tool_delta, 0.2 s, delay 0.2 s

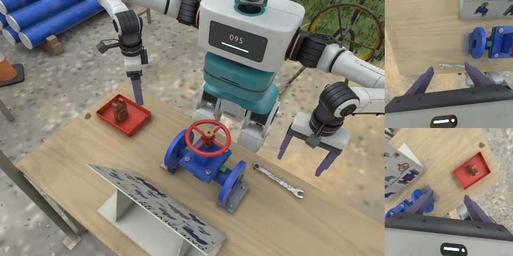R -171 684 716, 0 100 0, -18 0 98, 100. L 328 681 427, 0 100 0, -87 0 49, 100. Base. Camera 962, 2 78 63, 100 -3 0

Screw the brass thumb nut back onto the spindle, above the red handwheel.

R500500500500500500500 L497476503500500490500 B500500500
